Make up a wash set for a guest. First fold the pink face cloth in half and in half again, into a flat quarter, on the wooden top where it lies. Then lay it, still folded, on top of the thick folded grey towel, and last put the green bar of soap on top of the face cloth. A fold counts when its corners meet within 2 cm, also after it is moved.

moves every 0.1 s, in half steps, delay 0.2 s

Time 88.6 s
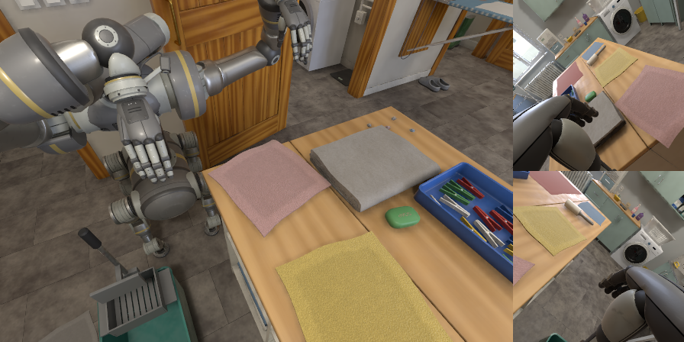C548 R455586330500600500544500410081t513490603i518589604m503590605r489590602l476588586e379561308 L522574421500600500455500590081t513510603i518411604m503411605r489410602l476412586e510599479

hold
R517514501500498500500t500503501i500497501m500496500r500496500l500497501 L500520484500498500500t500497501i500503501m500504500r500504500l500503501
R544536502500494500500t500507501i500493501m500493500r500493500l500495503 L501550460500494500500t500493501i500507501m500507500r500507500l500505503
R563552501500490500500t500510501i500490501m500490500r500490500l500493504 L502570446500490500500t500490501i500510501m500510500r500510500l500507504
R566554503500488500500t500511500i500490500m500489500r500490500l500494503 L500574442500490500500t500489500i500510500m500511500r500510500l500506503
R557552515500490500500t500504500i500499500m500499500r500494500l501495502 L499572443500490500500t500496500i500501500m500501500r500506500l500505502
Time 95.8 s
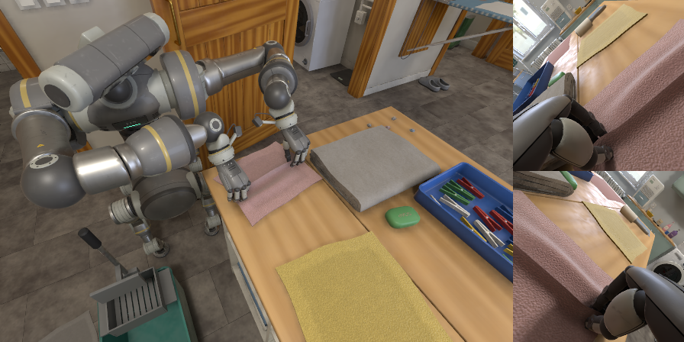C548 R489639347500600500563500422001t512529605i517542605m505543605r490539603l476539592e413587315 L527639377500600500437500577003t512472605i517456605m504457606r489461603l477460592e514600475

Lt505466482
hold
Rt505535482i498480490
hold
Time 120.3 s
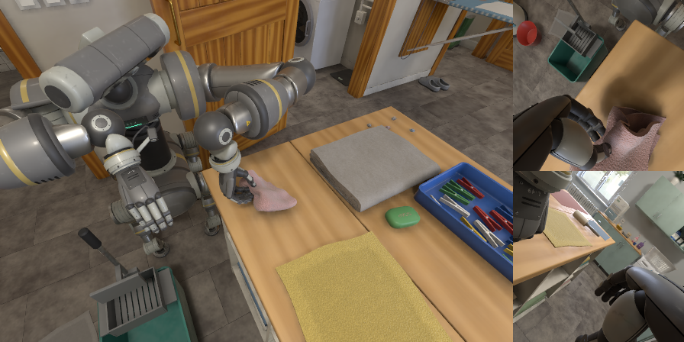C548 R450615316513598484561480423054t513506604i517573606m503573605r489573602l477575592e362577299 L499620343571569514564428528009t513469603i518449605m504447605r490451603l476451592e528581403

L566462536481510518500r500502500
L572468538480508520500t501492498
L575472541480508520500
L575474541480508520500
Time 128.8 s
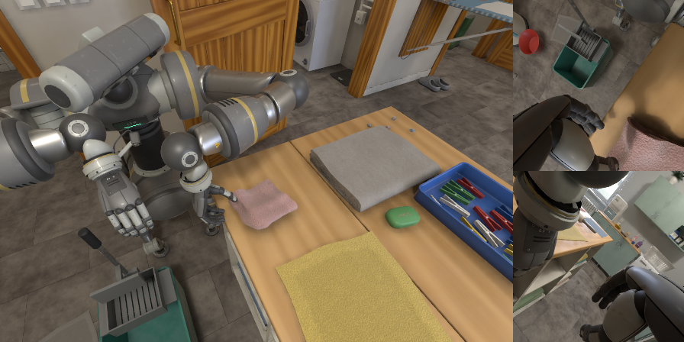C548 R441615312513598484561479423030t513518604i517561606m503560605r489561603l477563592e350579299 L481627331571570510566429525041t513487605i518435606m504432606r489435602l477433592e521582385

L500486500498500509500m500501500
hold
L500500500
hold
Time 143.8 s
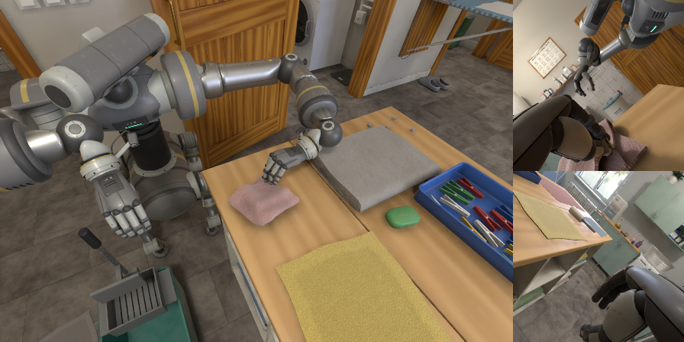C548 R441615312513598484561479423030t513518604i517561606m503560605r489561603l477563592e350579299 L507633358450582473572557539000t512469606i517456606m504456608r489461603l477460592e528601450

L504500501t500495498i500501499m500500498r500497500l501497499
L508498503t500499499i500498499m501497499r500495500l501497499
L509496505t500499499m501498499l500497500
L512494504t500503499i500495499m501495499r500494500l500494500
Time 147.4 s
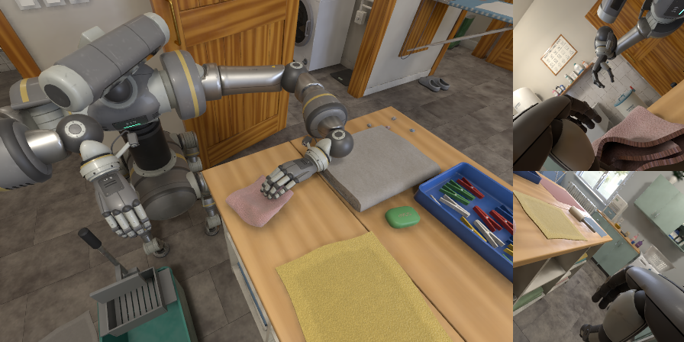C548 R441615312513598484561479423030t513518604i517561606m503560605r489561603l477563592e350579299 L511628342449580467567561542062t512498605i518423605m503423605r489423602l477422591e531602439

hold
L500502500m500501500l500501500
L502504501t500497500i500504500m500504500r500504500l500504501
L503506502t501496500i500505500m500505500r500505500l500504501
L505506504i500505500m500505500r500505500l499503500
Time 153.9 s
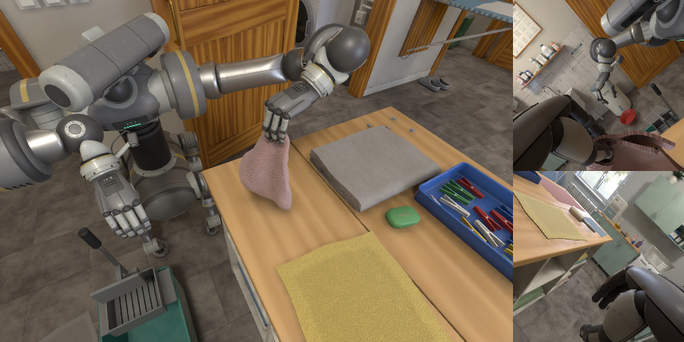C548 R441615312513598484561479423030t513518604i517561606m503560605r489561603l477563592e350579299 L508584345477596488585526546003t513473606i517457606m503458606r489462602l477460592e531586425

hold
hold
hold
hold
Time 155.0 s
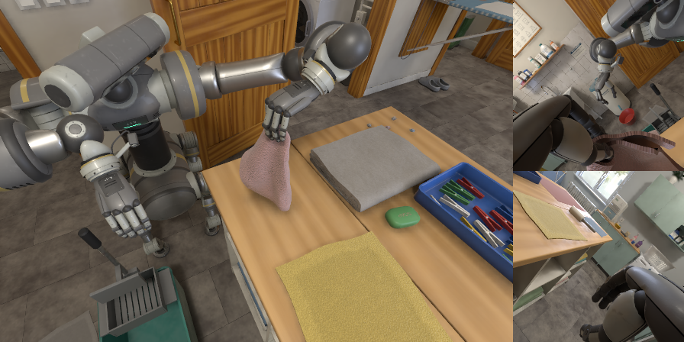C548 R441615312513598484561479423030t513518604i517561606m503560605r489561603l477563592e350579299 L508581345479597489585524546003t513473606i517457606m503458606r489462602l477460592e531584424

L502478501
L500492500501500498500
hold
hold
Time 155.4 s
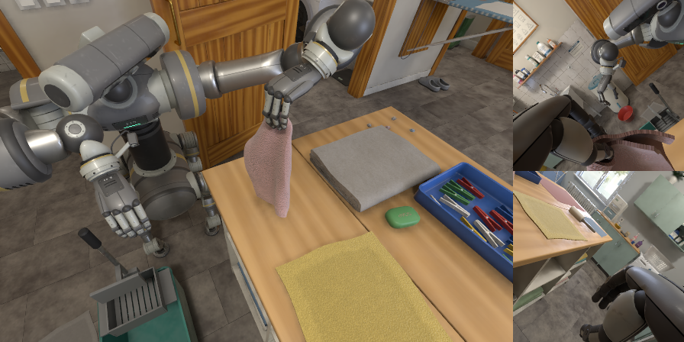C548 R441615312513598484561479423030t513518604i517561606m503560605r489561603l477563592e350579299 L509576345481598490586521546003t513473606i517457606m503458606r489462602l477460592e530581422

hold
hold
hold
hold
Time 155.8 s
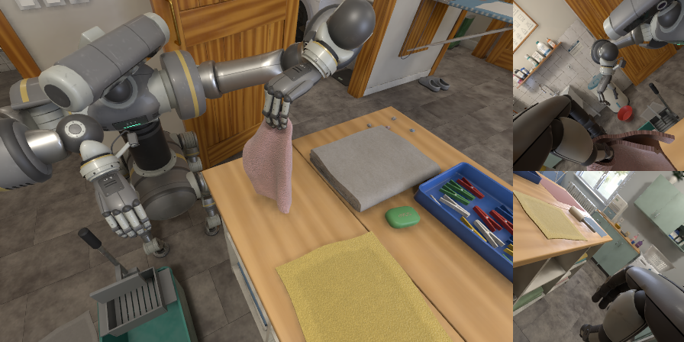C548 R441615312513598484561479423030t513518604i517561606m503560605r489561603l477563592e350579299 L509576345481598490586521546003t513473606i517457606m503458606r489462602l477460592e530581422

hold
hold
hold
hold
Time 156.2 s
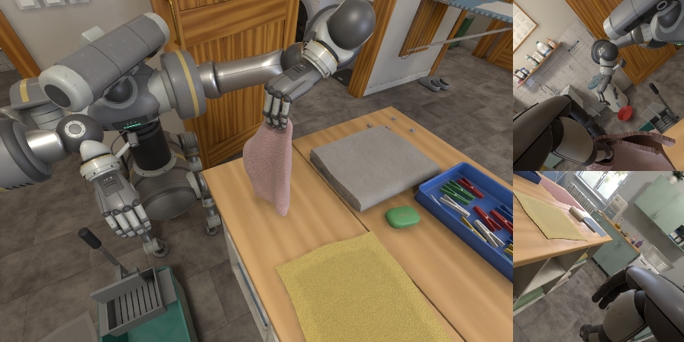C548 R441615312513598484561479423030t513518604i517561606m503560605r489561603l477563592e350579299 L509576345481598490586521546003t513473606i517457606m503458606r489462602l477460592e530581422

hold
hold
hold
hold
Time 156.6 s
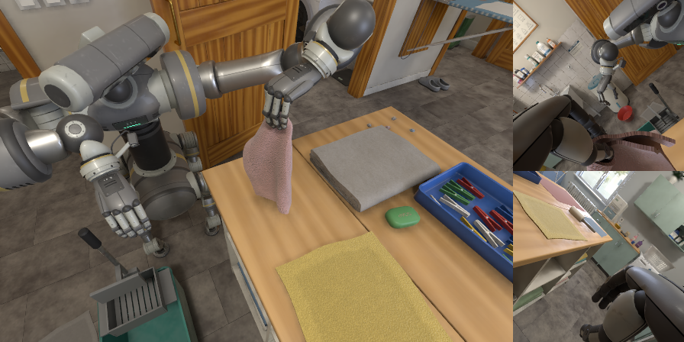C548 R441615312513598484561479423030t513518604i517561606m503560605r489561603l477563592e350579299 L509576345481598490586521546003t513473606i517457606m503458606r489462602l477460592e530581422

hold
hold
hold
hold
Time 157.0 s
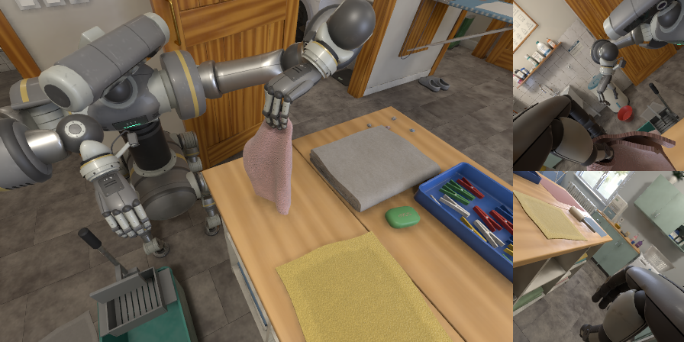C548 R441615312513598484561479423030t513518604i517561606m503560605r489561603l477563592e350579299 L509576345481598490586521546003t513473606i517457606m503458606r489462602l477460592e530581422

hold
hold
hold
hold
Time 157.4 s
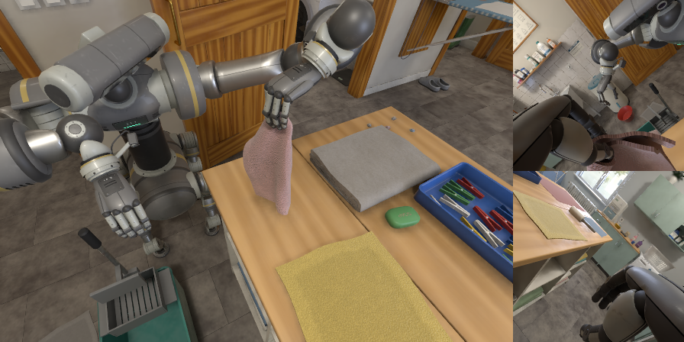C548 R441615312513598484561479423030t513518604i517561606m503560605r489561603l477563592e350579299 L509576345481598490586521546003t513473606i517457606m503458606r489462602l477460592e530581422

R481498498498490496500 L467494490502500497500
R465496496497478495500 L435490479502500494500
R454496494497474495500 L419486474503500492500
R458496498497474495500 L423488475503500492500
R460498496497474495500 L423494475502500494500e490480467
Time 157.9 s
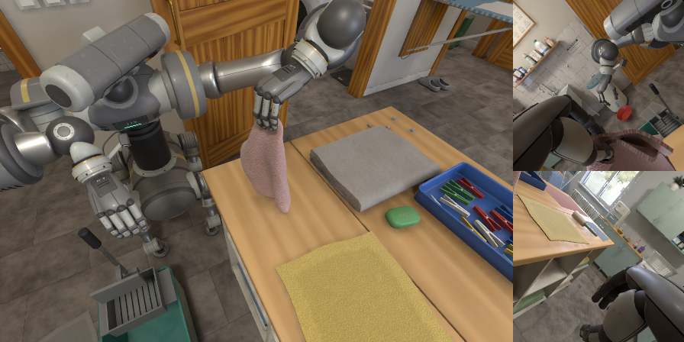C548 R436614311517597484568476430030t513518604i517561606m503560605r489561603l477563592e338582301 L499574342484598491587518547003t513473606i517457606m503458606r489462602l477460592e529578418

R459496493497476495500 L416496474504500495500e490482461
R459496493497476495500 L416500474504500495500e488480460
R458498495498474496500 L420506475502500494500e486476463
R458498495498474496500 L429514477e488484467
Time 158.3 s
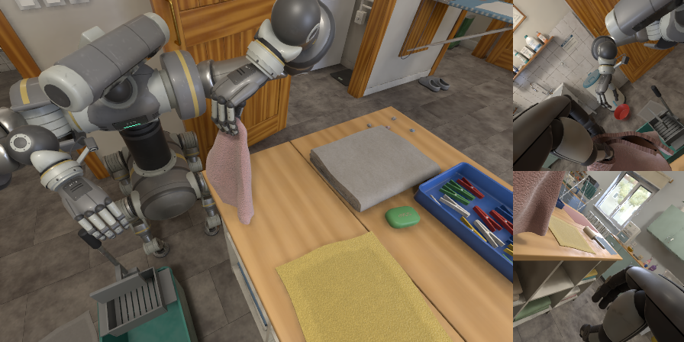C548 R427613310524596485579472445030t513518604i517561606m503560605r489561603l477563592e320588308 L482573337489599494587513547003t513473606i517457606m503458606r489462602l477460592e527573410

R458494495497474495500 L439522480502500497500e491494470
R461496495497474495500 L460540483
R464498494497476495500 L474554487501500498500
R477498497497486498500 L488566496
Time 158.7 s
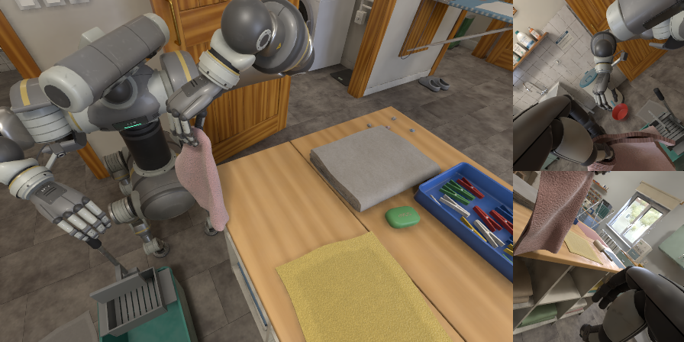C548 R418612309530595488587468462030t513518604i517561606m503560605r489561603l477563592e306592318 L468577332492600496588509547003t513473606i517458606m503458606r489462602l477460592e525572403

R491498498498496499500 L499572502
L512574504498500503500
L519570508496500505500
L526568513496500505500
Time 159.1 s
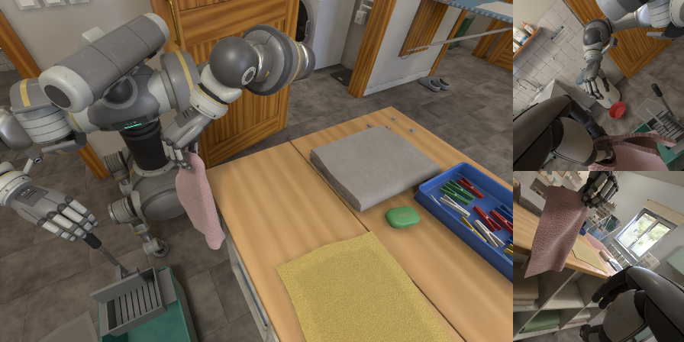C548 R414612309533594489589465470030t513518604i517561606m503560605r489561603l477563592e302594321 L466592331492600496588509547003t513473606i517458606m503458606r489462602l477460592e527578406

L530564516497500508500
L538560517495500509500
L542552518497500508500e513544548
L548542523498500506500
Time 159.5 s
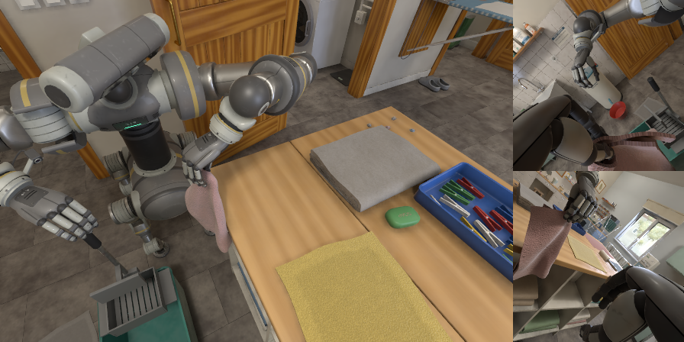C548 R414612309533594489589465470030t513518604i517561606m503560605r489561603l477563592e302594321 L471607334487599493587515547003t513473606i517458606m503458606r489462602l477460592e531586415

L554532522497500508500
L557526524497500508500
L559526526496500505500
L560522524496500505500
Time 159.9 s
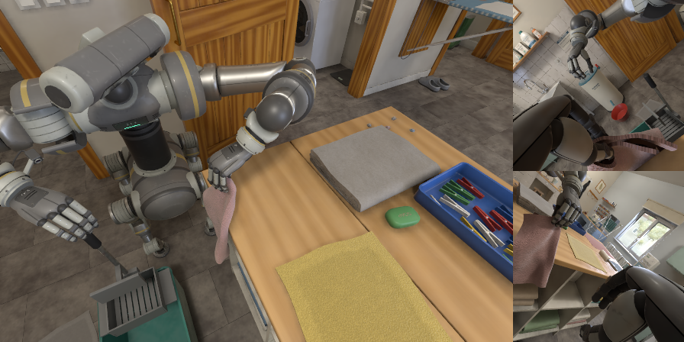C548 R414612309533594489589465470030t513518604i517561606m503560605r489561603l477563592e302594321 L482615339481598490586521546003t513473606i517457606m503458606r489462602l477460592e532593426

L558518523499500504500
L558512523500500503500
L557506524
L559502526
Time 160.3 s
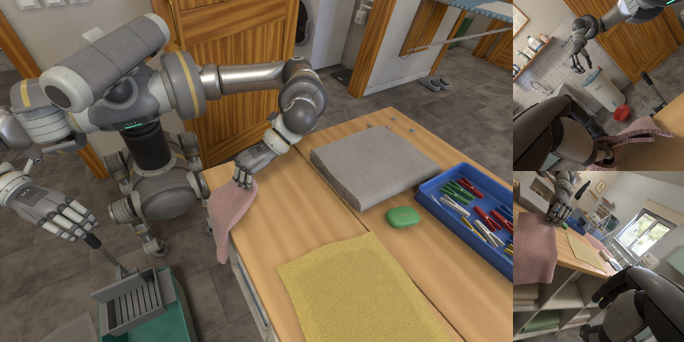C548 R414612309533594489589465470030t513518604i517561606m503560605r489561603l477563592e302594321 L495620344478597488585525546003t513473606i517457606m503458606r489462602l477460592e531596434

L560500524
L558498523
L558498523
L557496524500500497500
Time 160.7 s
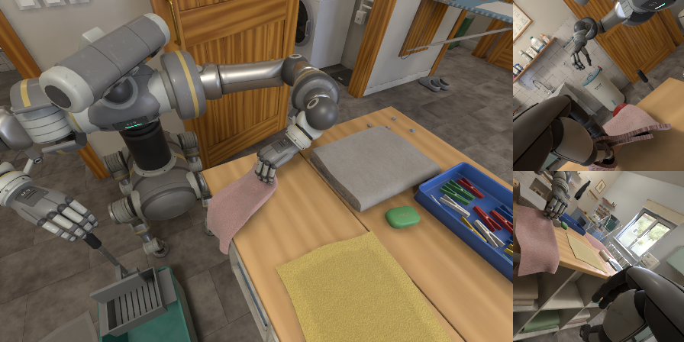C548 R414612309533594489589465470030t513518604i517561606m503560605r489561603l477563592e302594321 L508620350477597488585526546003t513473606i517457606m503458606r489462602l477460592e531597439

L557494524501500496500
L558494523504500495500
L557494522504500495500
L557492522
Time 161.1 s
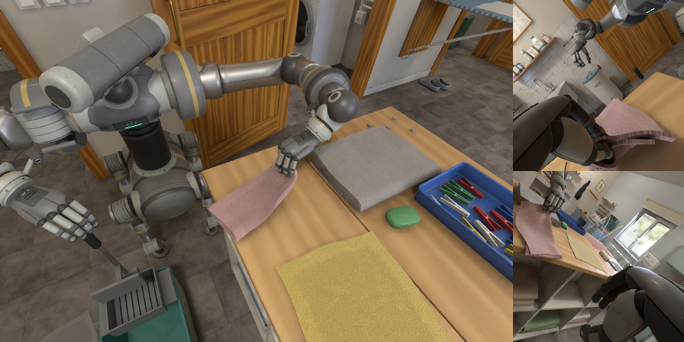C548 R414612309533594489589465470030t513518604i517561606m503560605r489561603l477563592e302594321 L520619355479597488585524546003t513473606i517457606m503458606r489462602l477460592e530596441

L552492521502500497500
L533496513502500497500
hold
hold
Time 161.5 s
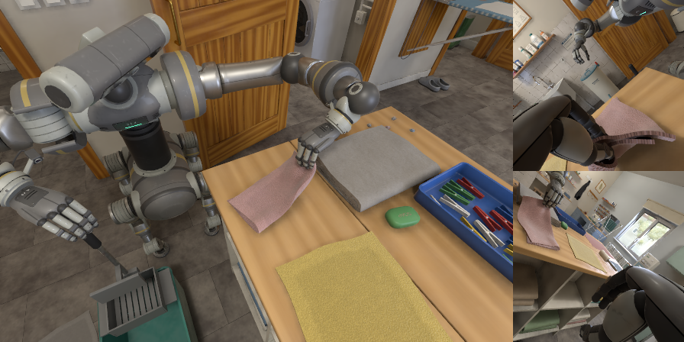C548 R414612309533594489589465470030t513518604i517561606m503560605r489561603l477563592e302594321 L532618360481598490586521547003t513473606i517457606m503458606r489462602l477460592e530596441

hold
hold
L500498500
hold
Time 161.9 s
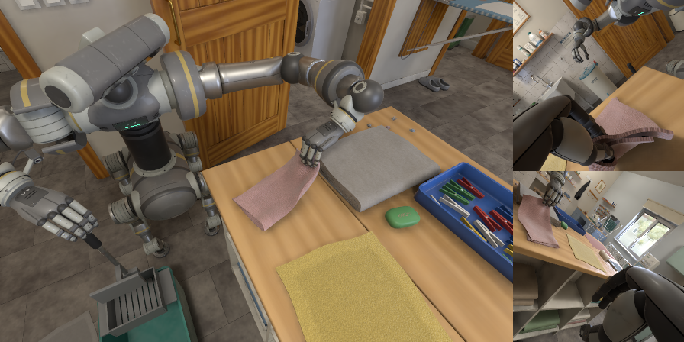C548 R414612309533594489589465470030t513518604i517561606m503560605r489561603l477563592e302594321 L533618360482598491586521547003t513473606i517457606m503458606r489462602l477460592e530596441

hold
L483492486507496488500e501500493
L465482473514492473500e503494480
L458478467518492468500
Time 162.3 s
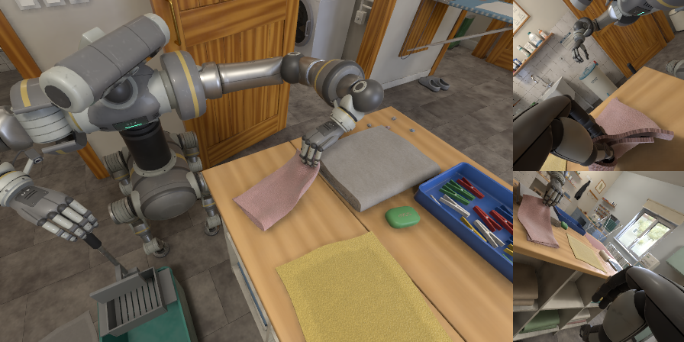C548 R414612309533594489589465470030t513518604i517561606m503560605r489561603l477563592e302594321 L532617360483598491586519547003t513473606i517457606m503458606r489462602l477460592e530596440

L458480467516492470500
L459488468518492471500
L459496468519492469500
L459500468519492469500t502476492
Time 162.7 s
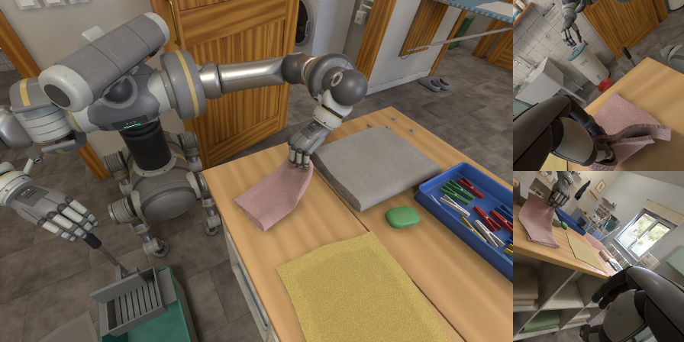C548 R414612309533594489589465470030t513518604i517561606m503560605r489561603l477563592e302594321 L524613353506600503584493553003t513473606i517458605m503458606r489462602l477460592e531592432

L462502468518492471500
L460508466519492472500
L459514465521492470500e493480428
L457520464521492470500e489484423
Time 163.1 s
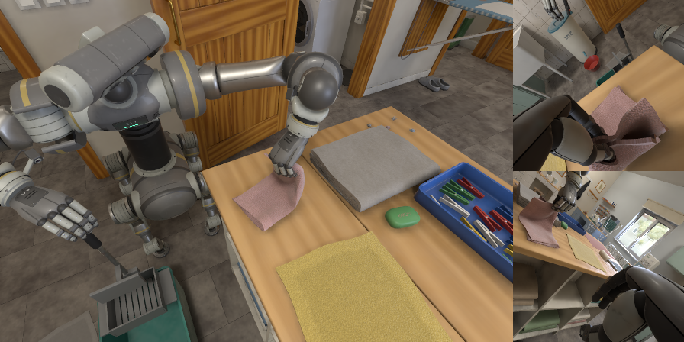C548 R414612309533594489589465470030t513518604i517561606m503560605r489561603l477563592e302594321 L516613346527594519576467555003t513474606i517458605m504458606r489462602l477460592e531586420

L456526463521492473500
L459530465519494476500
L462530470517496478500
L467532474516496480500
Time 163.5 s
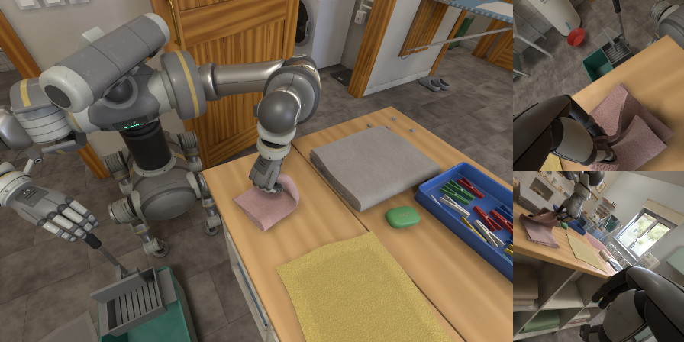C548 R414612309533594489589465470030t513518604i517561606m503560605r489561603l477563592e302594321 L507618339544582536564443552003t513474606i517459605m504459605r489462602l477460592e528583403

L470532477512496484500
L481522485507498491500
hold
hold
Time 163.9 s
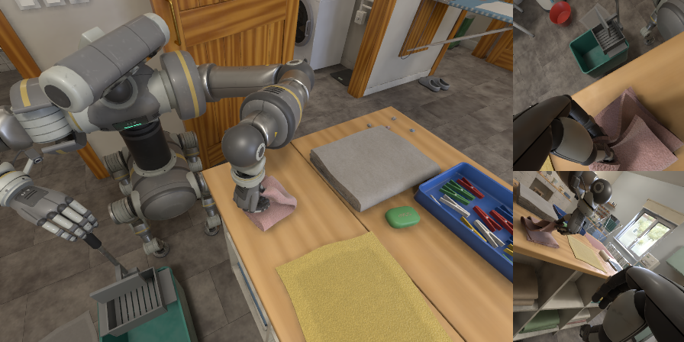C548 R414612308533594489589465470030t513518604i517561606m503560605r489561603l477563592e302594321 L501624334554571545554430547003t513474606i517459605m504459605r489462602l477460592e524581392

hold
hold
hold
L494512495505500494500
L489524489511500489500
